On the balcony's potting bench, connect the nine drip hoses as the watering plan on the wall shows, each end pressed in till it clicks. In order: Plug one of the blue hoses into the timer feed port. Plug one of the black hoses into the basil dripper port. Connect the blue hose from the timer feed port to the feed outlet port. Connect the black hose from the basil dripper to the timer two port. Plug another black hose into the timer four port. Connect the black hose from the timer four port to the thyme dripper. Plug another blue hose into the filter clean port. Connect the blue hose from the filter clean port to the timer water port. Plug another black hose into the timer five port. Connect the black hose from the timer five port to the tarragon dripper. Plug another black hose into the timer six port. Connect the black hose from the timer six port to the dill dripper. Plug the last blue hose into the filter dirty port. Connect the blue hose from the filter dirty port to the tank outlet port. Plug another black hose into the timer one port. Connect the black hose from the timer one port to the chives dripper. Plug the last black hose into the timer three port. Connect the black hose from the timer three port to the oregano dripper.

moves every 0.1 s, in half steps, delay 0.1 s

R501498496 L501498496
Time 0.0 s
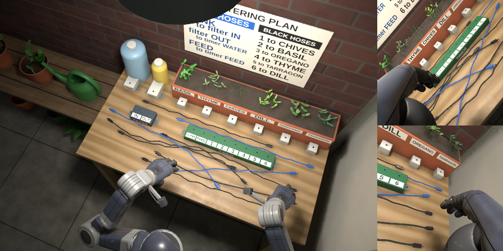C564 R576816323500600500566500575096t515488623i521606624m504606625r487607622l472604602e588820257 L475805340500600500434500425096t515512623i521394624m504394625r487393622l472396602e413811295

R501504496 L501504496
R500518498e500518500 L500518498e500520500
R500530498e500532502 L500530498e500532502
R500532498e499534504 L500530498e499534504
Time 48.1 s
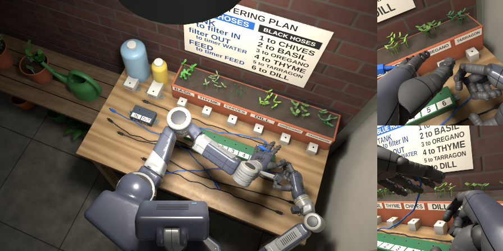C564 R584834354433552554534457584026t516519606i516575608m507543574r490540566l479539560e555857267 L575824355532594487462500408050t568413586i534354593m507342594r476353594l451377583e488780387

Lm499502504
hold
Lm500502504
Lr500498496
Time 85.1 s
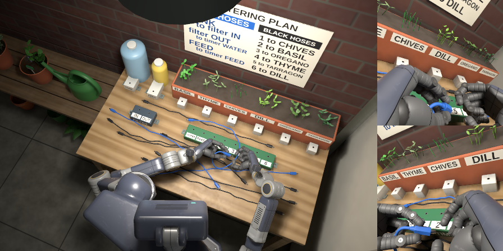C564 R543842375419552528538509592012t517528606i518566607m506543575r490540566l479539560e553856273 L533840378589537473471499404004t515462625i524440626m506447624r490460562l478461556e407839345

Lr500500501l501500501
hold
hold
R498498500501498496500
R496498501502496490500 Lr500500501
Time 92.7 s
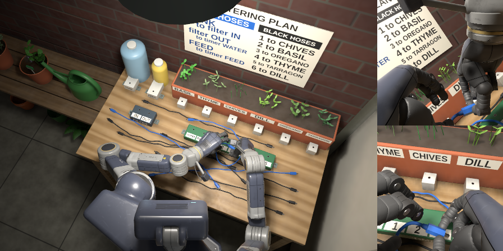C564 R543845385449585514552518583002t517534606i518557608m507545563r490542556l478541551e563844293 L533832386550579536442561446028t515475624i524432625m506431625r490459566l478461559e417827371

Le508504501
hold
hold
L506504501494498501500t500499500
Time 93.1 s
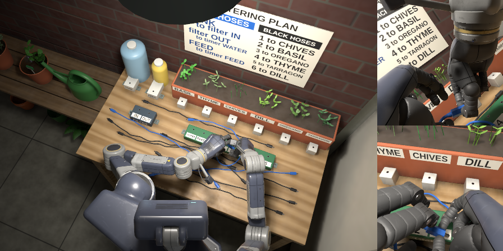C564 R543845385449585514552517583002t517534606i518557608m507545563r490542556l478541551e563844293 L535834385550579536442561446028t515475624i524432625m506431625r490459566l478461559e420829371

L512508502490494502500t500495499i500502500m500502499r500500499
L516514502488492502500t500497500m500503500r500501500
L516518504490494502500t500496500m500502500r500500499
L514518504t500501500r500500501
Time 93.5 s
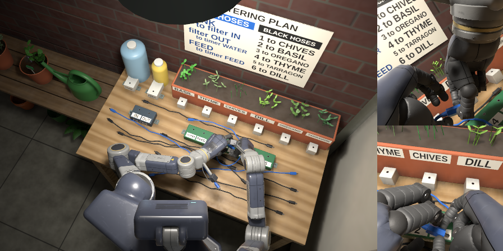C564 R543845385449585514552518583002t517534606i518557608m507545563r490542556l478541551e563844293 L538837385548582532444556439023t515472624i524434625m506433625r490460566l478461559e424831372

L510516503t500501500m500501500
L506510501500500500500
Rt502508496
L501498496
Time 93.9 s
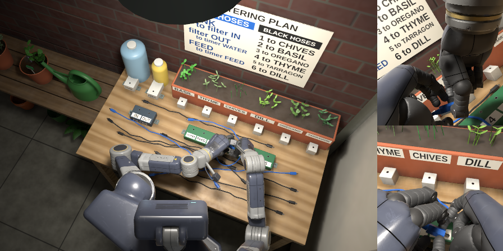C564 R543845385449585514552517583002t517534606i518557608m507545563r490542556l478541551e563844293 L540840387547583531444555438023t515472624i524434625m506434625r490460567l478461559e426832372

Lr500500499
hold
hold
Lt500496500i500504500m500505500
hold
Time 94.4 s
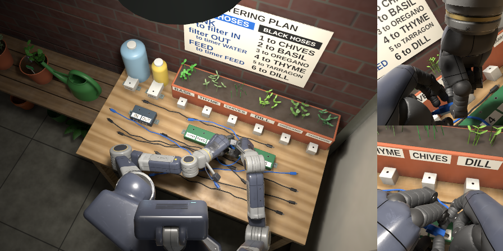C564 R543845385449585514552517583002t518534606i518557608m507545563r490542556l478541551e563844293 L540840386547583531444555438023t515472624i524434625m506435625r490460566l478461559e426833372

Lt500496500i500505500m500505500
Lt500496500i500505500m500505500
Lt500496500i500505500m500505500
Lt500496500i500505500m500505500
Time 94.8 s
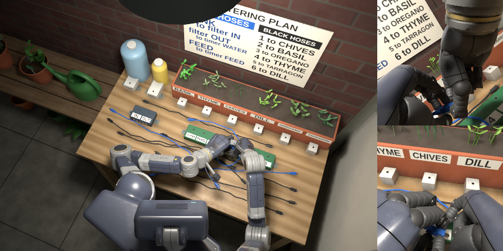C564 R543845385449585514552518583002t518534606i518557608m507545563r490542556l478541551e563844293 L540840386547583531444555438010t515466624i524441626m506442626r490460566l478461559e426833372

Lt499500500i500501500m500501500
Lt500492497i499504498m500504497r500500499l501500499
Lt501484494i498507497m500507496r500500497l501500497
Lt502479492i498510496m500510495
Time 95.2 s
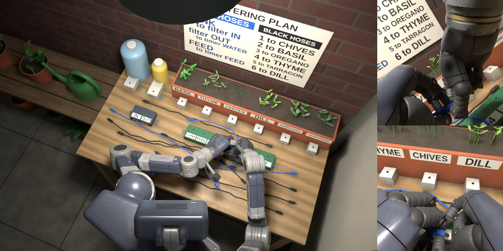C564 R543845385449585514552517584002t518534606i518557608m507545563r490542556l478541551e563845293 L540840386547583531444555438008t515465624i524442625m506443625r490460565l479461559e426832372

Lt502481493r500500497l501500497
Li498510496m499510495r500500497l501500498
Ll500500498
Lr500500497l500500498
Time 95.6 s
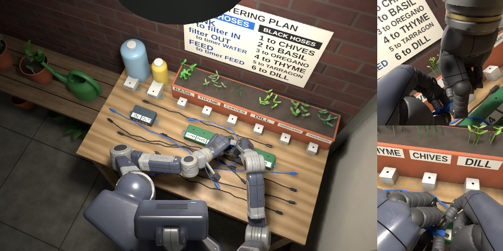C564 R543845385449585514552517584002t518534606i518557608m507545563r490542556l478541551e563845293 L540840386547583531444555438007t515464624i523442625m506443625r490460561l479461555e426832372

hold
Rt501504499i501497499 Lr500499497l500499498
Rt501500500i500499500
Rt500498500i500501500
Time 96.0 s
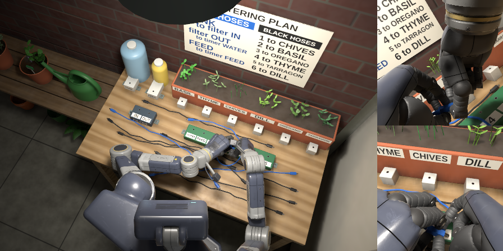C564 R543845385449585514552517583002t518534606i519557608m507545563r490542556l478541551e563845293 L540840386547583531444555438007t515464624i523442625m506443625r490460558l479460553e426833372

R500498498t500497500i499503500 Lr500499498l500499499
Rt500496500i500504500
Rt499492499i499509499m500499503r500499502l500499501
Rt498487500i498515499m500499507r501497503l501497503 Lr499499499l500499499
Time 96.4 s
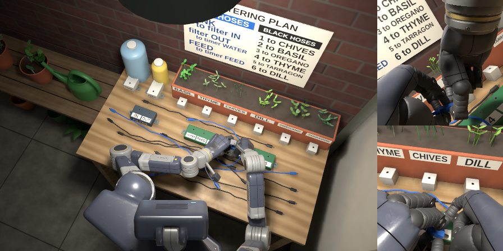C564 R543845385449585514552517583008t518530607i518561608m507545563r490542556l478541551e563844293 L540840386547583531444555438007t515464624i523442625m506443625r490459556l478459552e426833372

Ri498513500m500498507r500499506l501498505
Rm500500506r500499504
Rt500499500m500500505r500500503l500500502
Rr500500502l500500502
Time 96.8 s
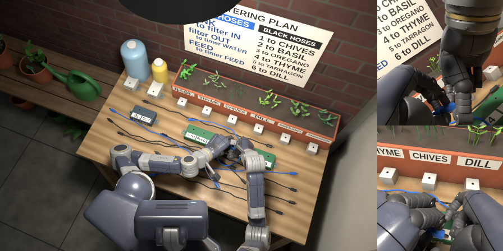C564 R543845385449585514552517583026t516518607i516575608m507543572r490540562l479539556e563844293 L540840386547583531444555438007t515464624i523442625m506443625r490458556l478458551e426833372

Rr500500502
R505494495m500500501r500500502
R516484490r500500502l501500502 L498496498
R526476486502500500500r500500502 L498494498
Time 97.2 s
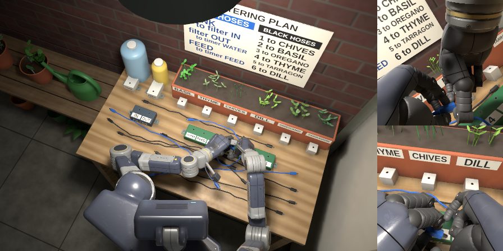C564 R544844385449585514552517583026t516519606i516575608m507543574r490540564l478539558e563844293 L540840386547583531444555438007t515464624i523442625m506443625r490458556l478458551e426833372

R535474483504500501500 L498494500502500502500
R536478487510498502500r500500501 L495498503505500507500
R536490491516494502500 L491500509510500516500
R529502494518494503500 L483502516515500522500e507464533
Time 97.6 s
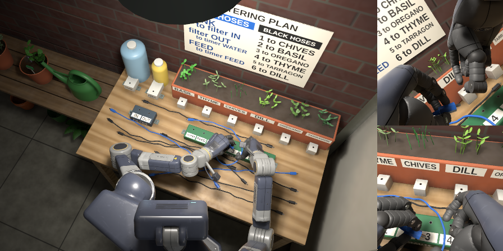C564 R551839383449584518551513585026t516519606i516575608m507543574r490540566l479539559e565844292 L539839387544584533442554440007t515464624i523442625m506443625r490458556l478458551e426831373

R527506498520494503500 L479504519518500529500
R524508500522494503500 L479504521519500531500
R522508499520494503500 L478504523519500531500
R525508498520494503500 L479506521519500531500
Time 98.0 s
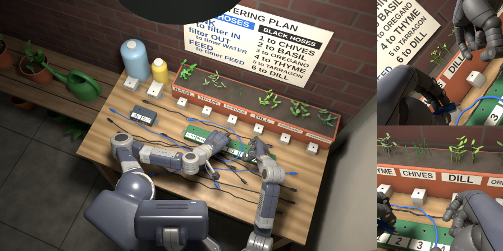C564 R557841383445579528547501588026t516519606i516575608m507543574r490540566l479539559e564848285 L534840393525586544430548447007t515464624i523442625m506443625r490458556l478458551e428823380

R525508498522494503500 L477506521521502532500e510458526
R525508498520494503500 L479506521521502532500e512458524
R525508498520496503500 L478506523519500531500e515464521
R522508499520496503500 L476506523519500531500e515468519
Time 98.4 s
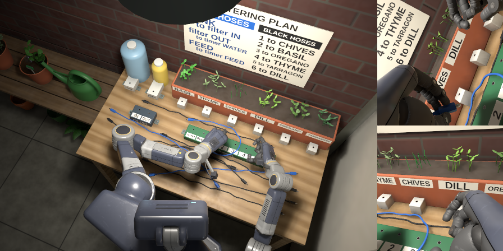C564 R563842384442573537542489590026t516519606i516575608m507543574r490540566l479539559e562851279 L528842398505582557419537454007t515464624i523442625m506443625r490458556l478458551e430815386

R524510500520494503500 L477506521519500531500e518470517
R524508500520492503500 L479508521519500531500e516470517
R522508499520494503500 L478508523519500531500e516470515
R524508500522494503500 L476510523519502531500e512472512
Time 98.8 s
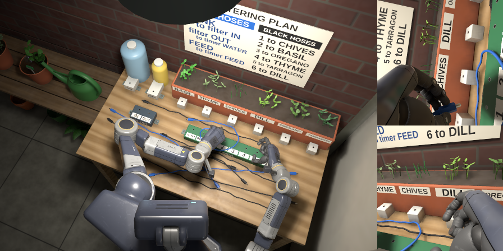C564 R568844384438565544539476589026t516519606i516575608m507543574r490540566l479539559e560853276 L522843404486572568412523458007t515464624i523442625m506443625r490458556l478458551e433808389

R522508499522494503500 L477512521519502531500e517476511
R523508497518494503500 L477516521522500530500e519482509
R522508499518496503500 L477524521520500529500e519488507
R518506499516496502500 L481536517516500525500e517498505
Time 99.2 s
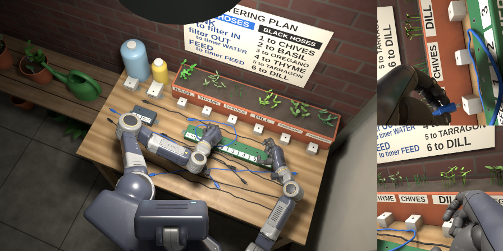C564 R573846385435556550535464586026t516519606i516575608m507543574r490540566l479539559e560854275 L516846410471555578408507461007t515464624i523442625m506443625r490458556l478458551e437802392

R512504498512498502500 L488546510510500514500e514512500
R508500499 L493540503503500507500
R500500498502498500500 L498518498
hold
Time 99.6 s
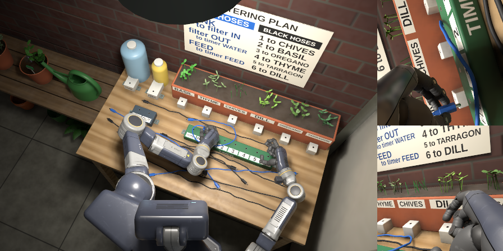C564 R576847385433552553534458584026t516519606i516575608m507543574r490540566l479539559e560854275 L514855413466547582408500462007t515464624i523442625m506443625r490458556l478458551e440804392

hold
hold
L498510500500500498500
L500520500498500498500
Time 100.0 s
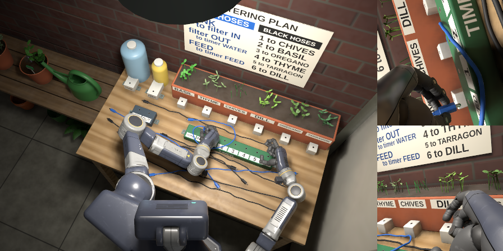C564 R576847385433552553534458584026t516519606i516575608m507543574r490540566l479539559e560854275 L514855412466547581408500462007t515464624i523442625m506443625r490458556l478458551e440804392

L500520500498500498500
L500512498
L498506498
R500500498
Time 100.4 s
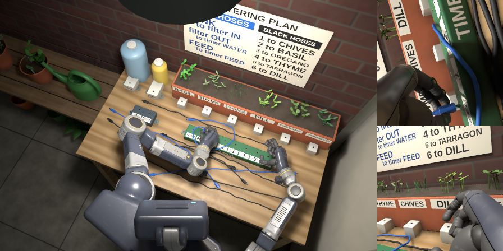C564 R575847385433552553534458584026t516519606i516575608m507543574r490540566l479539559e560854275 L514858413467548581408501462006t515464624i523443625m506443625r490458556l478458551e440806391

hold
hold
Lt504476490i499511496m500512495r500499500
Lt506462478i497519491m499519489r500499501l501501501
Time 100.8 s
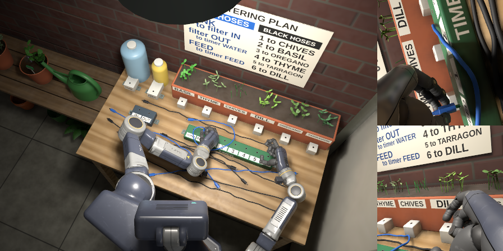C564 R576847385433552553534458584026t516519606i516575608m507543574r490540566l479539559e560854275 L514858413467548581408501462006t514464624i523443625m506443625r490458556l478458551e440806391

L498508500t508454470i496524488m498524485
L498514502i494524488m498524485
L493518503i493525487r500500499
L493520505t511458472i495526487m498525484l500499499
